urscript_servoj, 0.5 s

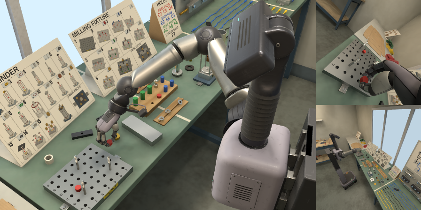R joints 128 45 38 104 -47 -29 -33, 503 -98 936, 0 -1 -100, 50 86 -1, 12, tips 12 26 104, 20 51 106, 5 51 105, -8 36 47. Torso joints 754. Base. Camera 54 645 1819, 26 -72 -65, -94 -34 -1
servoj([2.2285, 0.7805, 0.6599, 1.8222, -0.8195, -0.5073, -0.5798])
rq_move(217)
set_thumb([0.012, 0.026, 0.104])
set_index([0.020, 0.051, 0.106])
set_middle([0.005, 0.051, 0.105])
set_ring([-0.008, 0.036, 0.047])
set_torso([0.754])
set_base([0.000, 0.000, 0.0000])

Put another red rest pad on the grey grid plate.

servoj([2.1298, 0.5976, 0.6547, 1.7891, -0.8197, -0.3422, -0.4896])
rq_move(255)
set_thumb([0.014, 0.038, 0.101])
set_index([0.019, 0.044, 0.103])
set_middle([0.005, 0.047, 0.103])
set_base([0.000, 0.000, 0.0001])
